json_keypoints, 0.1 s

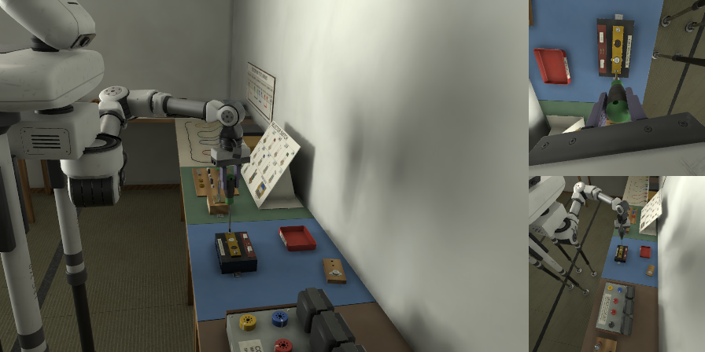R 576 222 227, 2 0 -100, -93 -36 -2, 31. Base. Camera 491 -907 709, 16 92 -37, 99 -14 7
{"arm": {"points": [574.5, 221.5, 346.5, 600.3, 231.3, 227.0, 552.6, 212.8, 226.1]}, "base": [0.0, 0.0, 0.000]}

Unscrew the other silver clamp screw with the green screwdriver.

{"arm": {"points": [572.9, 221.4, 344.5, 588.2, 236.5, 224.6, 561.2, 204.7, 224.4]}, "base": [-0.1, 0.0, 0.000]}
